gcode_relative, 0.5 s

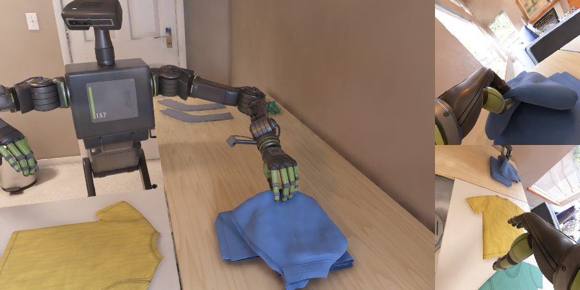R 402 -290 984, 1 0 -100, 65 76 0, 96, tips 15 -12 123, 21 106 124, 4 106 125, -13 107 122, -28 104 102. L 679 334 897, 51 -8 -85, -84 15 -52, 4, tips 15 -30 124, 21 -49 125, 3 -48 126, -13 -48 122, -27 -49 110. Base. Camera 1402 -104 1423, -85 32 -41, 36 93 -2

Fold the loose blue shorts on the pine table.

T2 G91 G1 X-27.1 Y4.2 Z-18.4 A0.3 B1.8 C0.0 S0.0
